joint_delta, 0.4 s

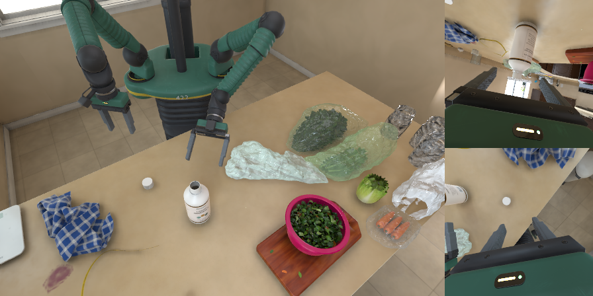R joints 45 30 63 92 -27 75 -143, 494 -196 277, 0 0 -100, -26 -97 0, 68. L joints 48 50 61 133 5 -46 -49, 601 88 200, 88 -29 -38, 32 95 0, 110. Torso joints 741. Base. Camera 1144 103 875, -66 6 -75, 9 100 0

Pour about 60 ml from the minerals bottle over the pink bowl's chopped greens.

R500500500501500499500500 L506491505504501504505500 B500500500
